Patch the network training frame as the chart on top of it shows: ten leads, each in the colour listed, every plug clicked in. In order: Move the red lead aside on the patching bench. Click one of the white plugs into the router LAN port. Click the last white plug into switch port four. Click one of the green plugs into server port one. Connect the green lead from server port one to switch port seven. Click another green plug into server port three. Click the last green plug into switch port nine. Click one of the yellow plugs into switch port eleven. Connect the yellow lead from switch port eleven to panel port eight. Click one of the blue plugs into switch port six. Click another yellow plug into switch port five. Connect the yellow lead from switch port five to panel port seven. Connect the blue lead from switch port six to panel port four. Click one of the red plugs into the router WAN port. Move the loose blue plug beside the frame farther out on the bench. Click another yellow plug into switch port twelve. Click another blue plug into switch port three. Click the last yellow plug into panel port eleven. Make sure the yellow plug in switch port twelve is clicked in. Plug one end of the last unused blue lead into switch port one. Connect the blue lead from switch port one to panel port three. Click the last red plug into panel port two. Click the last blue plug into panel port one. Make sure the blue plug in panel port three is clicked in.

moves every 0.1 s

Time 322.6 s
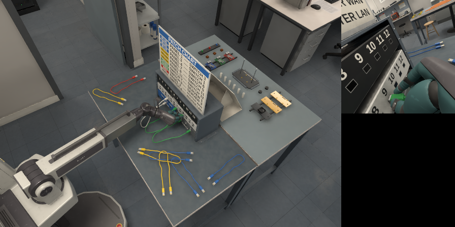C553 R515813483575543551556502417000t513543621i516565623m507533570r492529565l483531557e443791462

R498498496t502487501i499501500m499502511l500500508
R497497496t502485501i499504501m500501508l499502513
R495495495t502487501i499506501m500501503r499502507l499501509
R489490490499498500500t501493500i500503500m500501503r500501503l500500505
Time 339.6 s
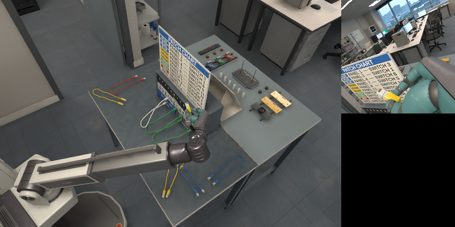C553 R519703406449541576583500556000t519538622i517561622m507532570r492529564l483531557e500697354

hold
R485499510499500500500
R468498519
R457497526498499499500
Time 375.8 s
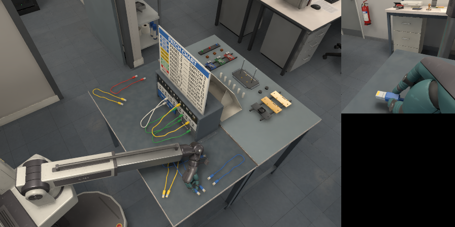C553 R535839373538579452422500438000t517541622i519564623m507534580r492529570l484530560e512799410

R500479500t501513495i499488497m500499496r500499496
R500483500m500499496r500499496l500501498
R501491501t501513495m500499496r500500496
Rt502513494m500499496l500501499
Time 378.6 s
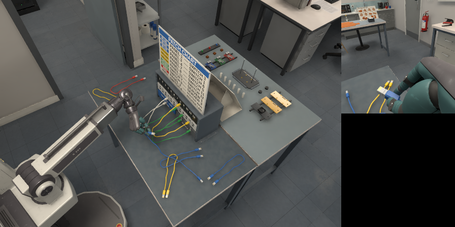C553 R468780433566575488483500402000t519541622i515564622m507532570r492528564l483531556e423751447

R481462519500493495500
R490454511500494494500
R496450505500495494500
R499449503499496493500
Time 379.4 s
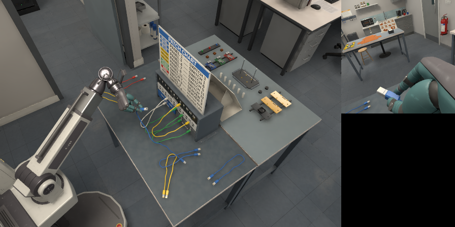C553 R462739439578562498497501400000t519541622i515564622m507532570r492528564l483531556e408721449

R500448502499496492500
R501448502500496492500
R501448502500496493500
R500450502499496493500
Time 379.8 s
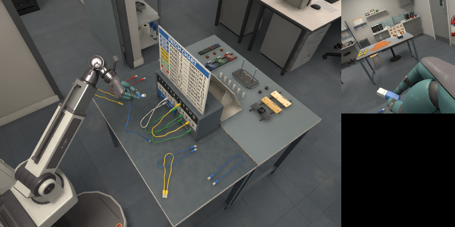C553 R461713440585553504504501400000t519541622i515564622m507532570r492528564l483531556e404705448

R501455502499497493500
R501463502500498494500
R502479501
R503493500
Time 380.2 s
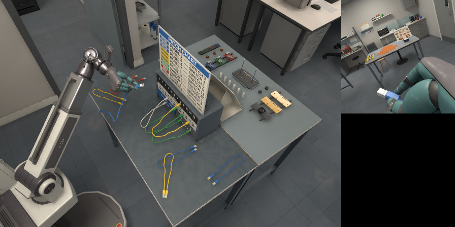C553 R461700441588548506507500400000t519541622i515564622m507532570r492528564l483531556e402694448

Rt500523488i505473491
R502500500500500499500t498515493i503482495
Rt498510496i502487497
hold
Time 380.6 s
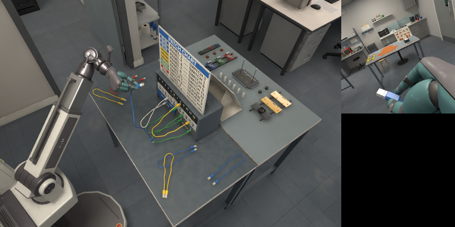C553 R461700441588547506507500400000t517540622i515564622m507532570r492528564l483531556e402694448

hold
Rt501512495
hold
hold
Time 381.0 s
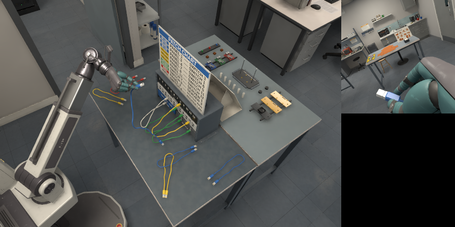C553 R461700441588547506507500400000t516540622i515564622m507532570r492528564l483531556e402694448

hold
hold
hold
hold
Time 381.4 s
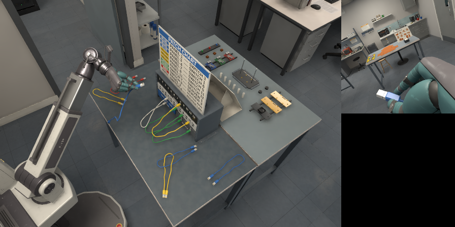C553 R461700441588547506507500400000t516540622i515564622m507532570r492528564l483531556e402694448

hold
hold
hold
hold
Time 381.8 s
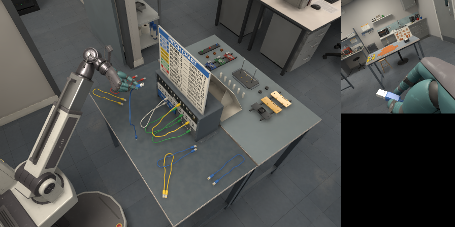C553 R461700441588547506507500400000t516540622i515564622m507532570r492528564l483531556e402694448

hold
Rt502512495
hold
hold
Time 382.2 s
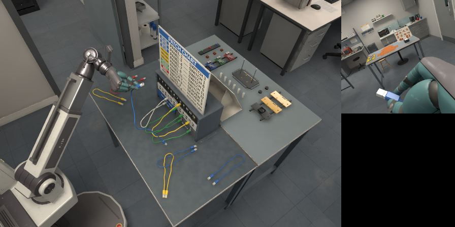C553 R461700440588547506507500400000t517540622i515564622m507532570r492528564l483531556e402694448

hold
hold
hold
hold
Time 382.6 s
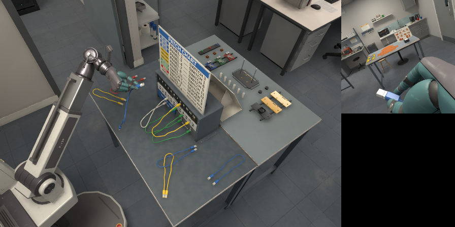C553 R461700441588547506507500400000t517540622i515564622m507532570r492528564l483531556e402694448

hold
hold
hold
hold
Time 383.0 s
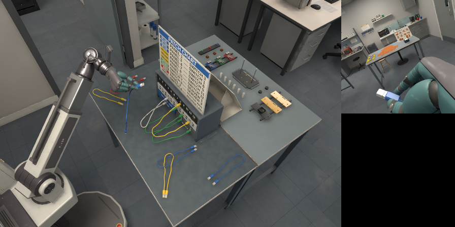C553 R461700441588547506507500400000t517540622i515564622m507532570r492528564l483531556e402694448

hold
hold
hold
hold
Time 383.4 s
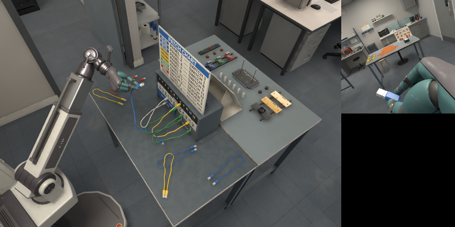C553 R461700441588547506507500400000t517540622i515564622m507532570r492528564l483531556e402694448

hold
hold
hold
hold
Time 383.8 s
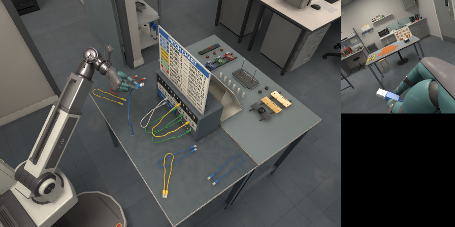C553 R461700441588547506507500400000t517540622i515564622m507532570r492528564l483531556e402694448

hold
hold
hold
hold
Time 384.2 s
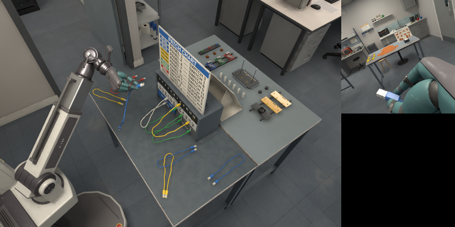C553 R461700441588547506507500400000t517540622i515564622m507532570r492528564l483531556e402694448

hold
hold
hold
hold
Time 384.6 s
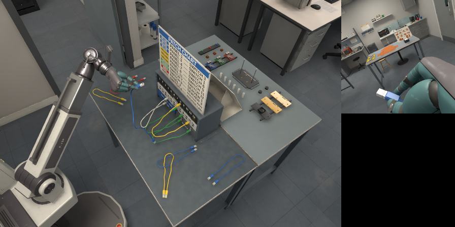C553 R461700441588547506507500400000t517540622i515564622m507532570r492528564l483531556e402694448

hold
hold
hold
hold
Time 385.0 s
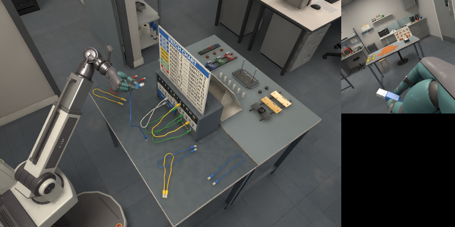C553 R461700441588547506507500400000t517540622i515564622m507532570r492528564l483531556e402694448

hold
hold
hold
hold
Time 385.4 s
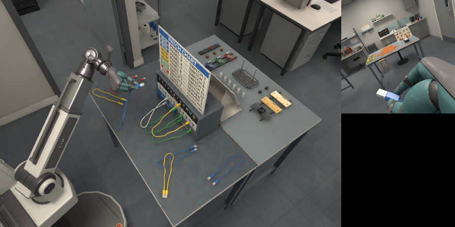C553 R461700441588547506507500400000t517540622i515564622m507532570r492528564l483531556e402694448

hold
Rt503513495i502488497
hold
hold
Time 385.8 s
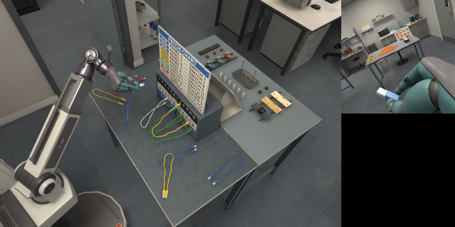C553 R461700441588547506507500400000t519540622i516564622m507532570r492528564l483531556e402694448

hold
Rt500512495
hold
hold
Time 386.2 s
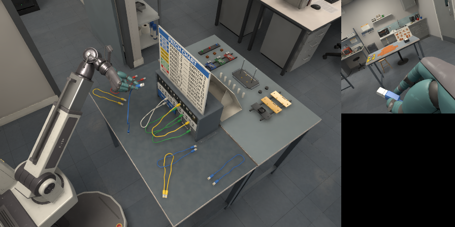C553 R461700441588547506507500400000t519540622i516564622m507532570r492528564l483531556e402694448

hold
hold
hold
hold
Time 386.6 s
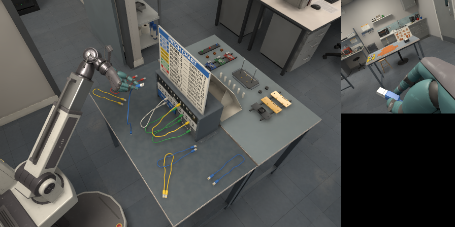C553 R461700441588547506507500400000t519540622i516564622m507532570r492528564l483531556e402694448

hold
hold
hold
hold
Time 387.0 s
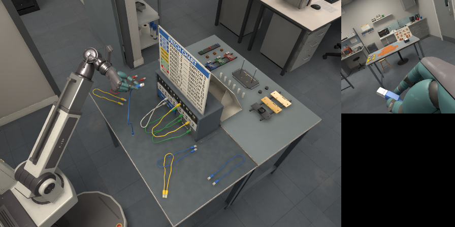C553 R461700441588547506507500400000t519540622i516564622m507532570r492528564l483531556e402694448

hold
hold
hold
hold
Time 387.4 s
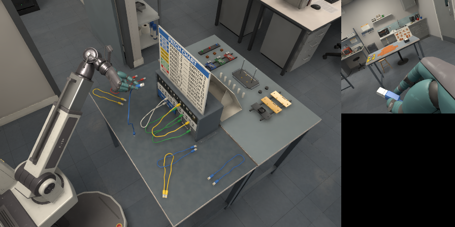C553 R461700441588547506507500400000t519540622i516564622m507532570r492528564l483531556e402694448

hold
hold
hold
hold
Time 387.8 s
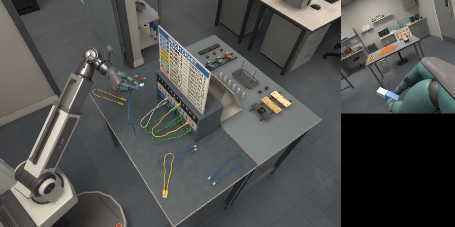C553 R461700441588547506507500400000t519540622i516564622m507532570r492528564l483531556e402694448

Rt499511495i501487497
hold
hold
hold
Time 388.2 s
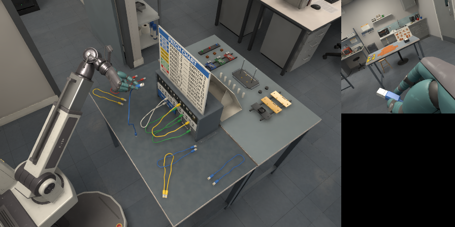C553 R461700441588547506507500400000t518540622i515564622m507532570r492528564l483531556e402694448

hold
hold
hold
hold
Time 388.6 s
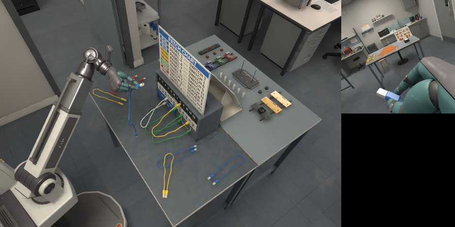C553 R461700441588547506507500400000t518540622i515564622m507532570r492528564l483531556e402694448

hold
hold
hold
hold
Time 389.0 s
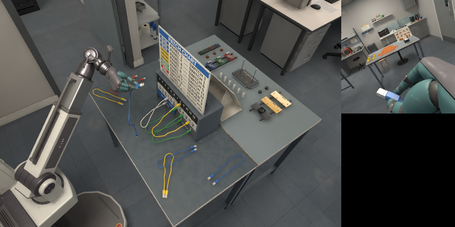C553 R461700441588547506507500400000t518540622i515564622m507532570r492528564l483531556e402694448

hold
hold
hold
hold
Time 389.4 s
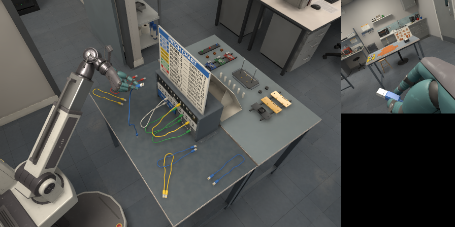C553 R461700441588547506507500400000t518540622i515564622m507532570r492528564l483531556e402694448

hold
hold
hold
hold
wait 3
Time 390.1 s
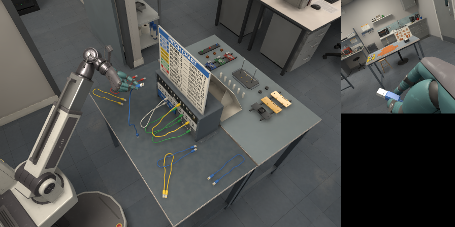C553 R461700441588547506507500400000t517540622i515564622m507532570r492528564l483531556e402694448

hold
hold
R492501514500498501500
R481501529500496501500
R473501540499495501500
